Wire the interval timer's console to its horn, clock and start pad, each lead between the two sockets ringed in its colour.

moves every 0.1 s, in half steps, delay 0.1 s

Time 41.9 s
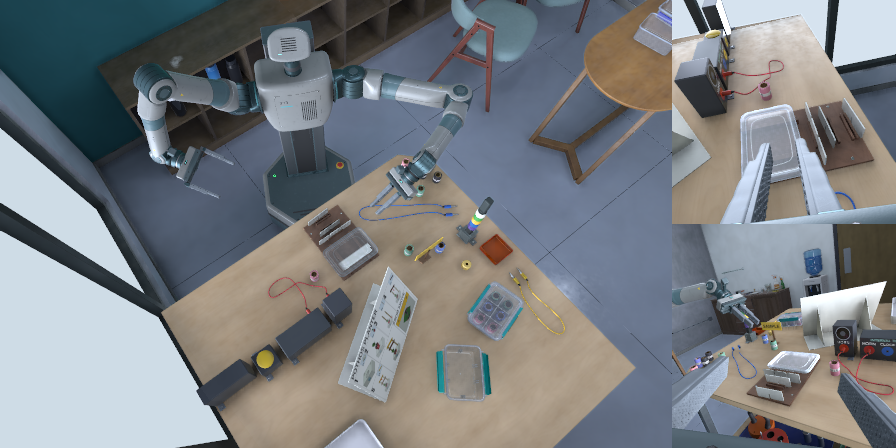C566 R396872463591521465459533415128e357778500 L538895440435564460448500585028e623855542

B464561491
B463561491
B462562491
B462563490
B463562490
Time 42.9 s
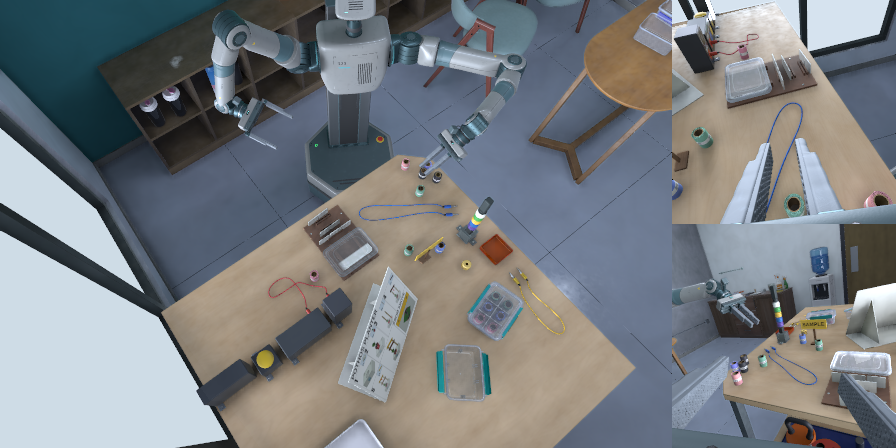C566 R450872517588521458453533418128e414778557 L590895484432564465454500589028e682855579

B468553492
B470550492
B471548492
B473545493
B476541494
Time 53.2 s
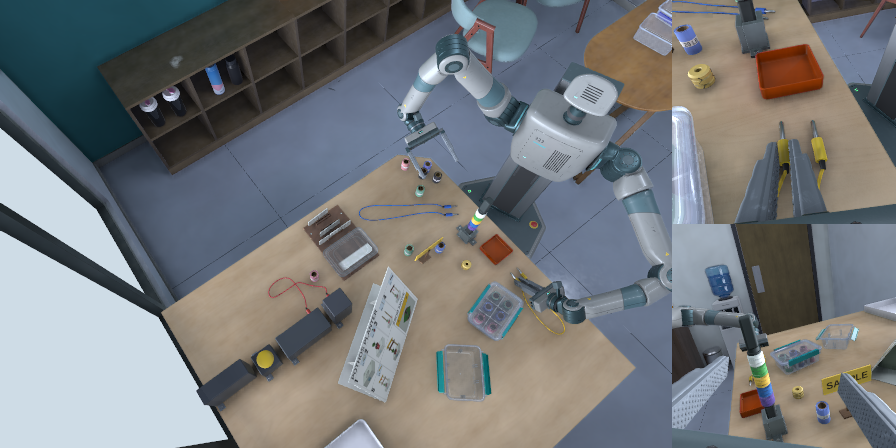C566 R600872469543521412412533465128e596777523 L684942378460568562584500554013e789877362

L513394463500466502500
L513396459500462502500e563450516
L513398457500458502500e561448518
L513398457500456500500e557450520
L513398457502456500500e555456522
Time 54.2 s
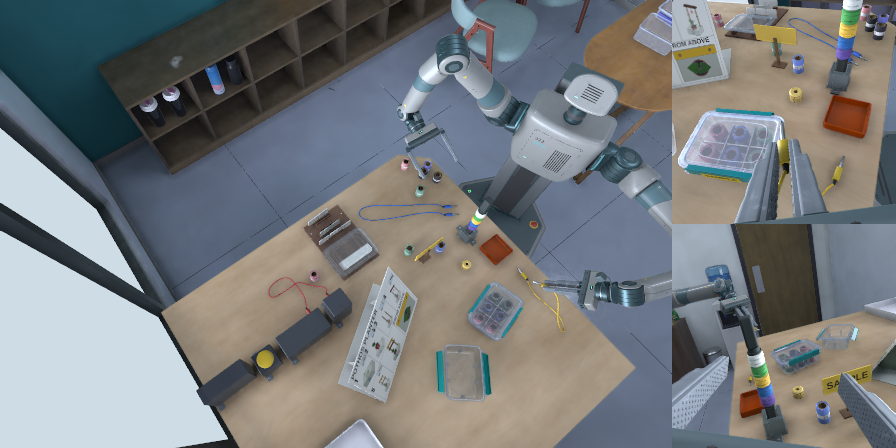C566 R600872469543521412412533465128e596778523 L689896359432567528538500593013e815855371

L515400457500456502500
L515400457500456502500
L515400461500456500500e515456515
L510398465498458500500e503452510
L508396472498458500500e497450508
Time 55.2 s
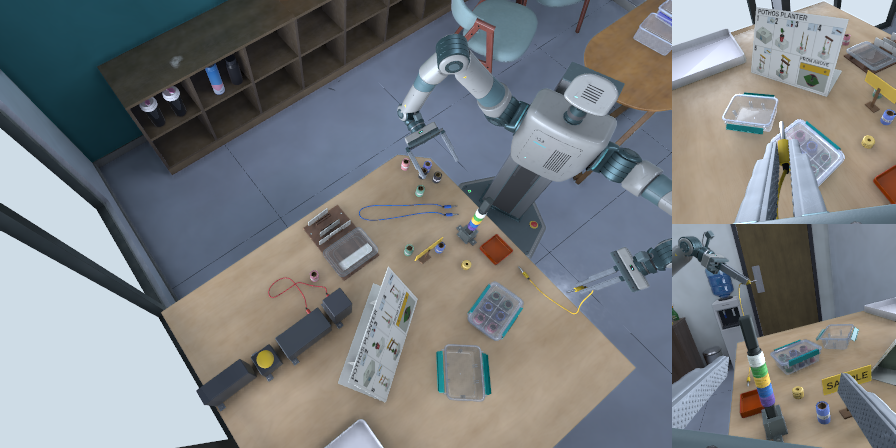C566 R600872469543521412412533465128e596777523 L694849344429566478470500595013e820835377

L500388500498456502500e459420507
L502388500500456502500e455416511
L502390500500456502500e451414515
L502390500498458502500e445414516
L502394502498458500500e442414520
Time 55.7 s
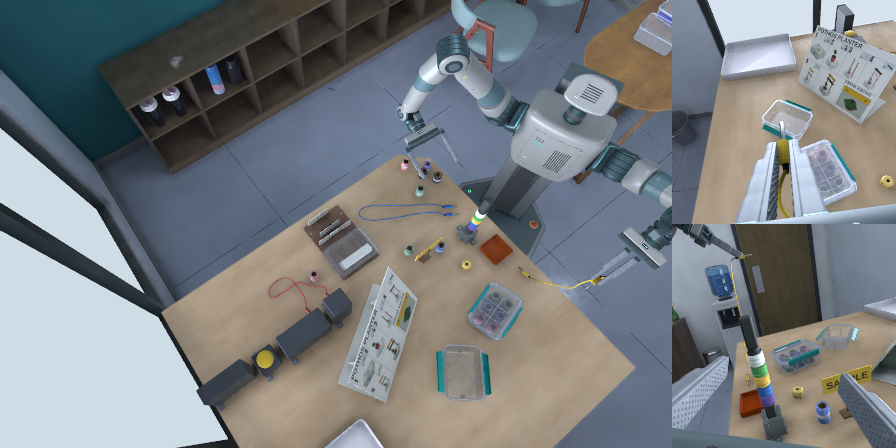C566 R600872469543521412412533465128e596778523 L694824343440566454439500579013e811817378

L502398502498460500500e440416524
L502408502498464500500e444424526
L502418500498468502500
L504430500498472502500
L504442502498478500500
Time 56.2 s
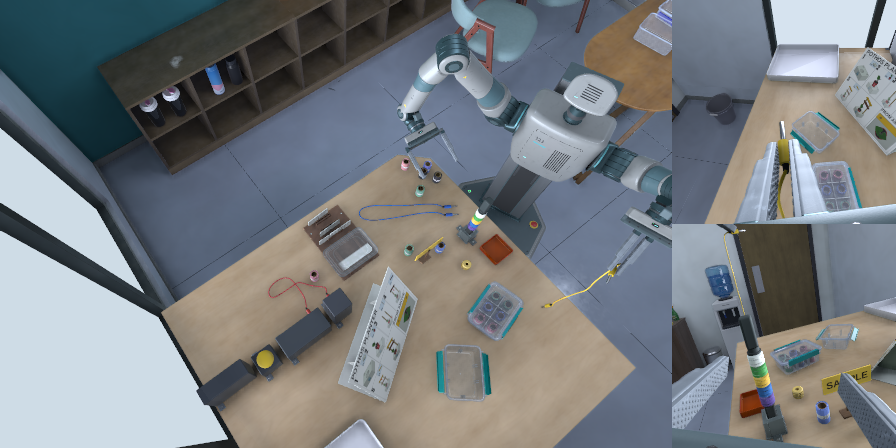C566 R600872469543521412412533465128e596778523 L694801343456565438418500558013e798799384

L504456502498482500500
L504468502498488500500
L502480500498492500500
hold
hold
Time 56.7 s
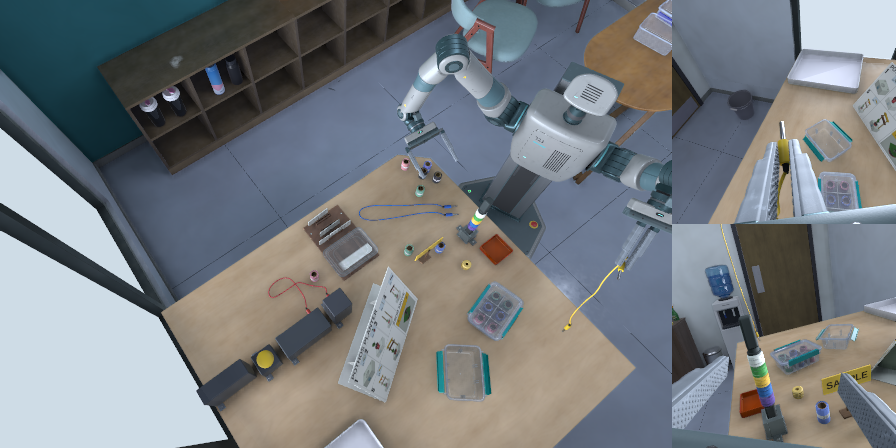C566 R600872469543521412412533465128e596778523 L695792343465564432411501546013e792791388

hold
hold
hold
hold
hold
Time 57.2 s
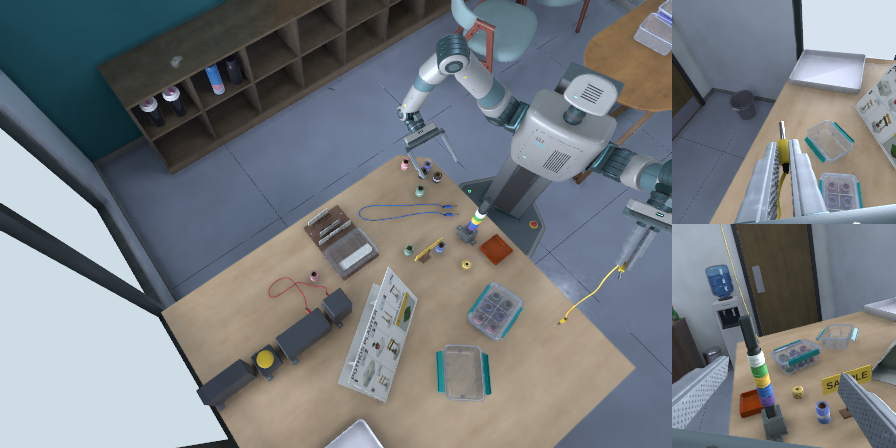C566 R600872469543521412412533465128e596778523 L695792343465564431411501546013e791791388

hold
hold
hold
hold
hold
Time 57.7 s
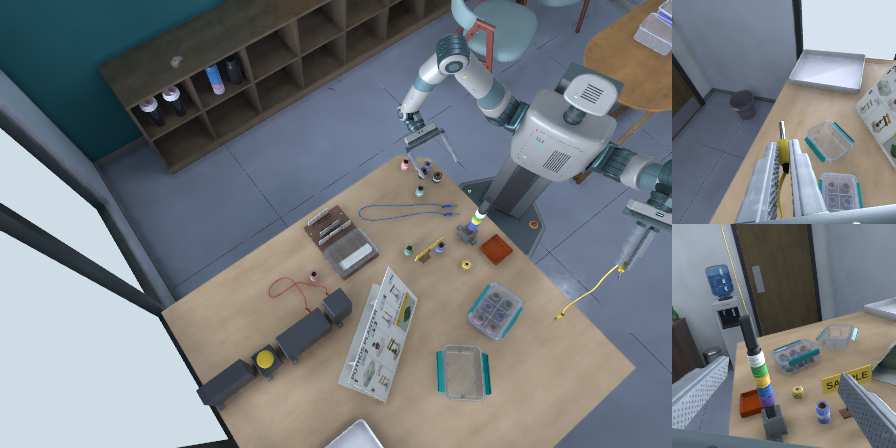C566 R600872469543521412412533465128e596778523 L694792343465564432411501546013e791791388

hold
hold
hold
hold
hold
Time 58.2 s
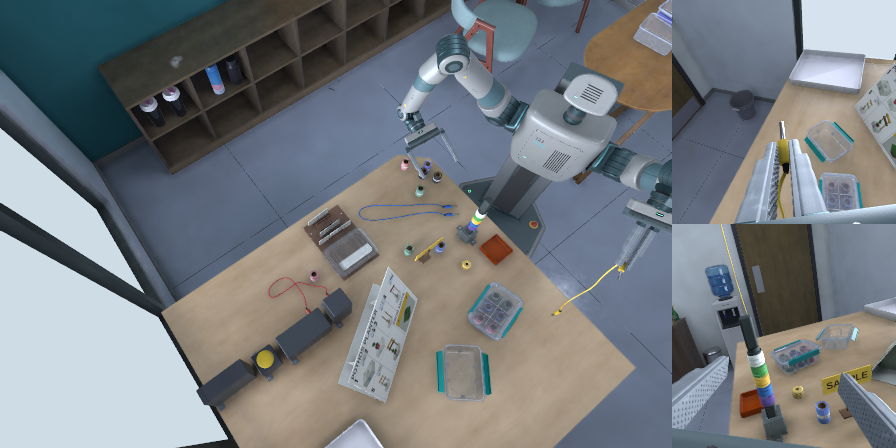C566 R600872469543521412412533465128e596778523 L694792343465564432411501546013e791791388

hold
hold
hold
hold
hold
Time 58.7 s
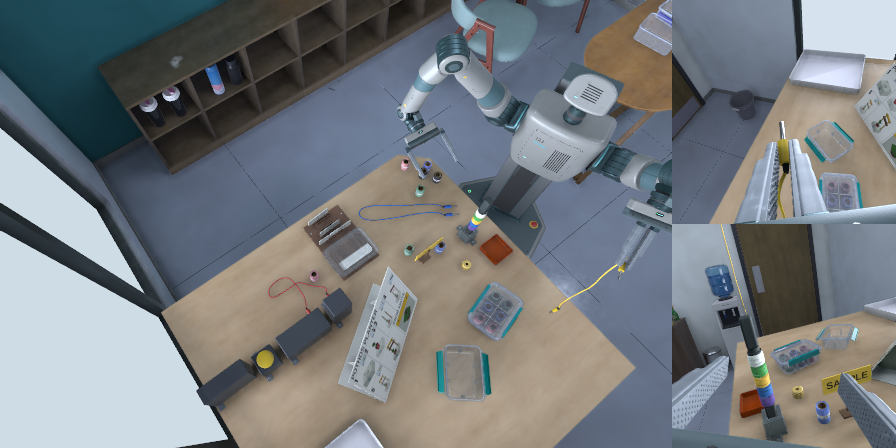C566 R600872469543521412412533465128e596778523 L694792343465564432411501546013e791791388

hold
hold
hold
hold
hold
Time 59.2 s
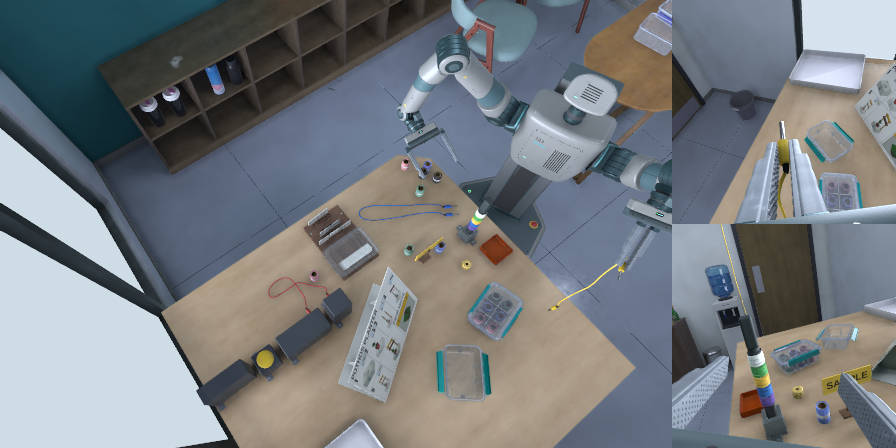C566 R600872469543521412412533465128e596778523 L694792343465564432411501546013e791791388

hold
hold
hold
hold
hold
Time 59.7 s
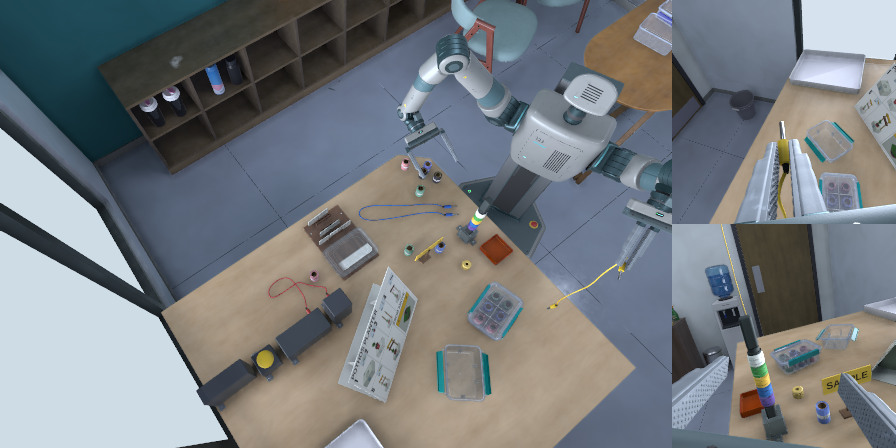C566 R600872469543521412412533465128e596778523 L694792343465564432411501546013e791791388

hold
hold
hold
hold
hold
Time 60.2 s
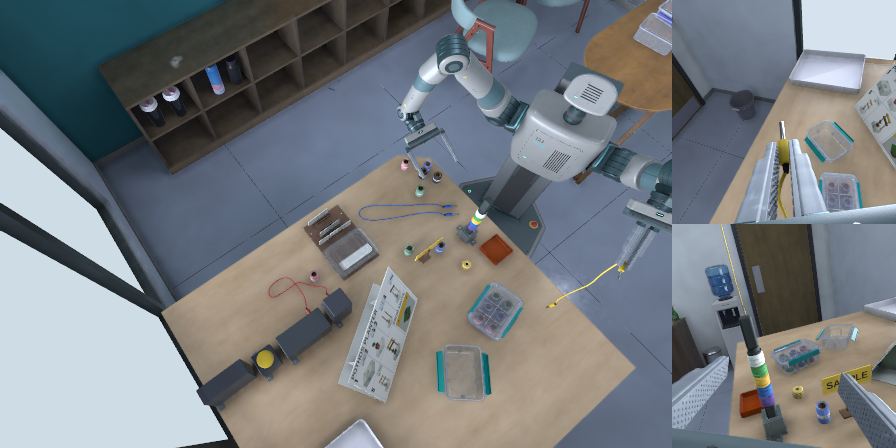C566 R600872469543521412412533465128e596778523 L694792343465564432411501546013e791791388

hold
hold
hold
hold
hold
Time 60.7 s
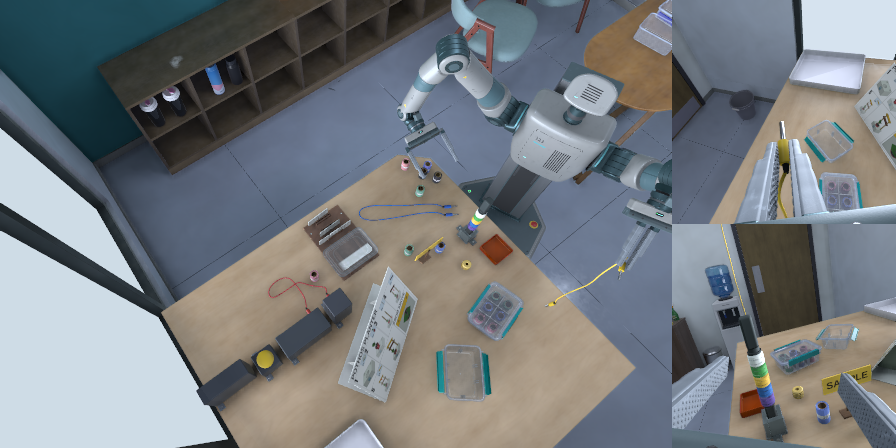C566 R600872469543521412412533465128e596778523 L694792343465564432411501546013e791791388

hold
hold
hold
hold
hold
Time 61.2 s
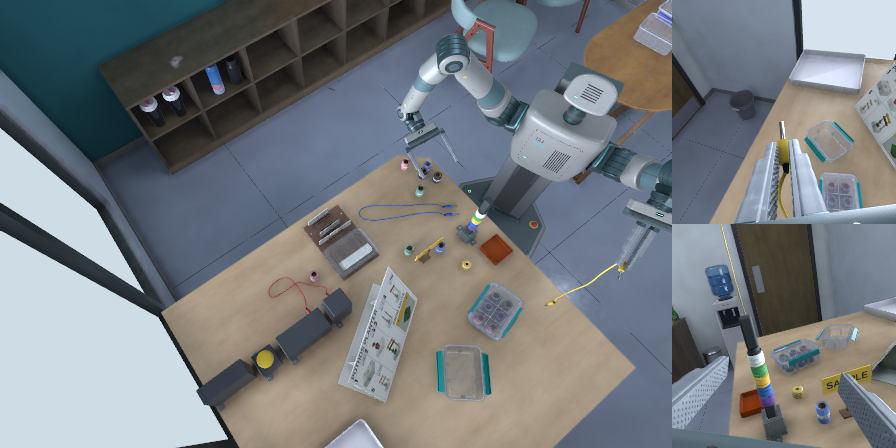C566 R600872469543521412412533465128e596778523 L694792343465564432411501546013e791791388

hold
hold
hold
hold
hold
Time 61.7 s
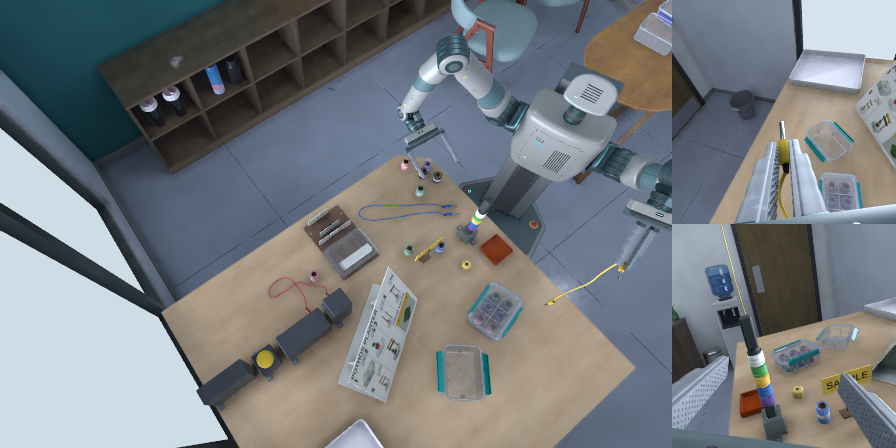C566 R600872469543521412412533465128e596778523 L694792343465564432411501546013e791791388

hold
hold
B499498500
B496493500
B492487501
L499494510 B489481501
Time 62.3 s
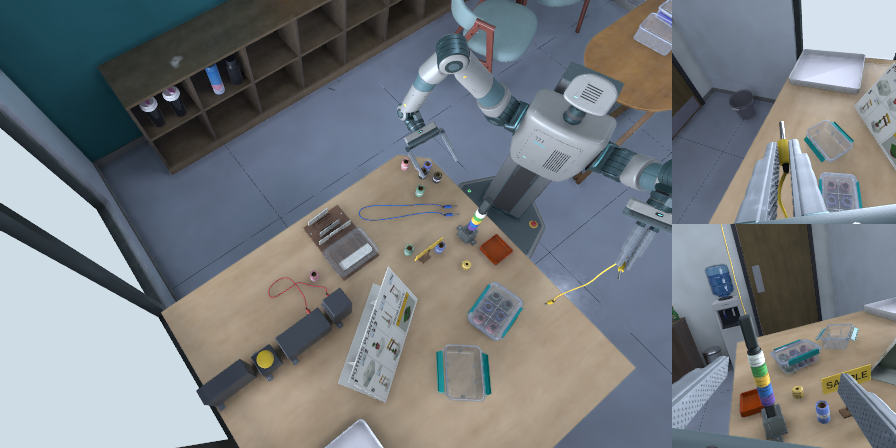C566 R599872470543521412412533465128e596778524 L694792343465564432411501546013e791791389

B486476501
L497496508500500500500 B483471502
B480466503
B478461503
B475457502
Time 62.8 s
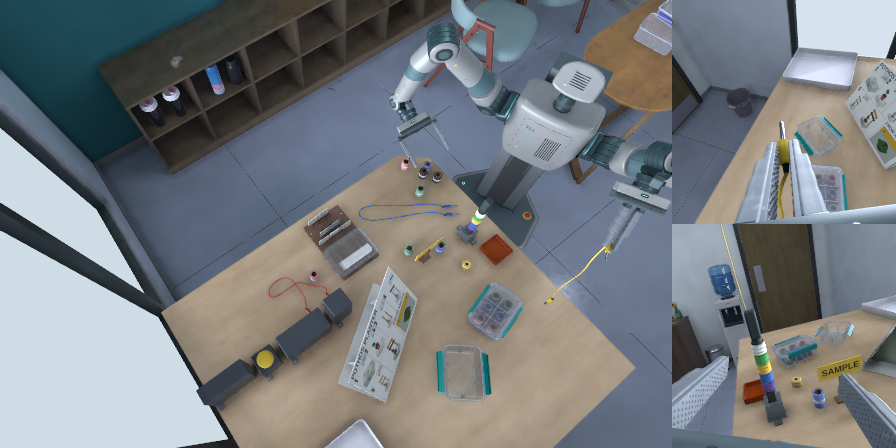C566 R592872484544521413413533464128e588777538 L688792359466564432411500545013e784791404

B473453502
B471449503
B469446504
B467443503
B466441503
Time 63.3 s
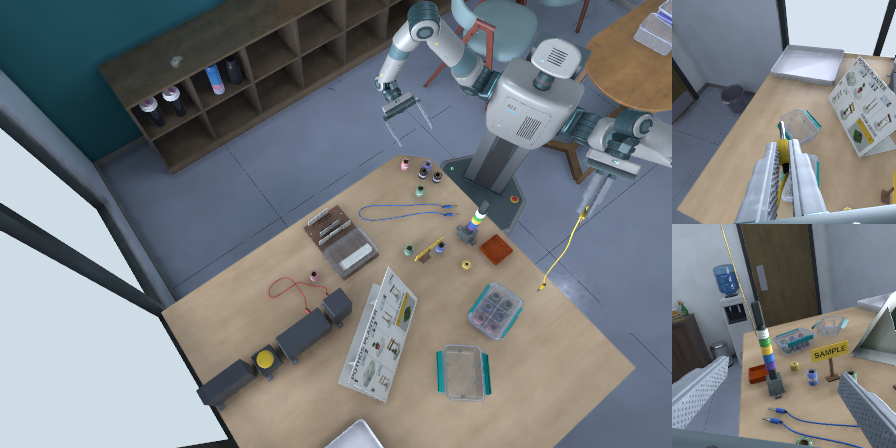C566 R578872510545521413413533463128e574777564 L676792386466564431410500544013e772791432

B465440504
B465439504
B464438504
B464438504
B465439503
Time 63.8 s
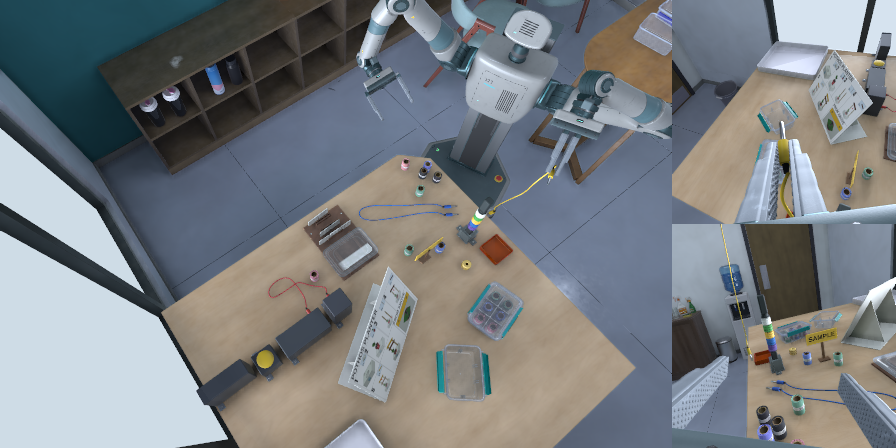C566 R561872543546521414414533462128e556778596 L660792420467564431410500543013e755791468

B465440503
B466442504
B467444504
B469446503
B471449503
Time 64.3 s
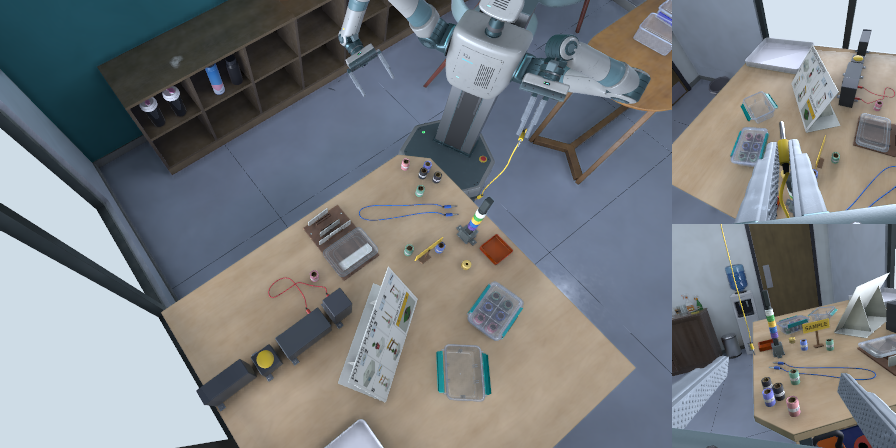C566 R541872578547521414414533461128e534778633 L642792456468564430409501542013e735791508

B473453503
B475457502
B477461502
B480465502
B483470502
